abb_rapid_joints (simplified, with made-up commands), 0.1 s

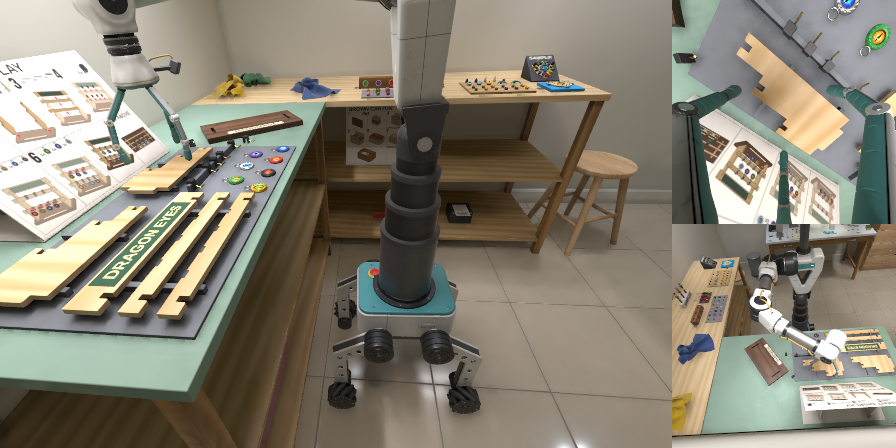R joints 100 14 -104 70 -80 81 138, 603 39 882, 0 0 -100, -11 99 0, 142, tips 0 -78 199, 67 39 200, -67 38 199. Torso joints 304. Base. Camera 143 709 1143, 8 -81 -58, -100 -6 -5
MoveAbsJ [100.4,13.9,-103.6,69.6,-80.1,81.0,137.6], v10, fine, tool0;
g_MoveTo 142.4;
Set_thumb [0.0,-77.7,199.4];
Set_index [67.2,38.7,199.6];
Set_middle [-67.4,38.5,199.2];
Set_torso [304.5];
Set_base [0.0,0.0,0.0];

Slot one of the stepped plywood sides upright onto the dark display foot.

MoveAbsJ [98.4,13.5,-104.7,69.3,-81.8,78.9,137.9], v150, fine, tool0;
g_MoveTo 142.7;
Set_thumb [0.0,-77.9,199.4];
Set_index [67.1,38.6,199.2];
Set_middle [-67.7,38.6,199.1];
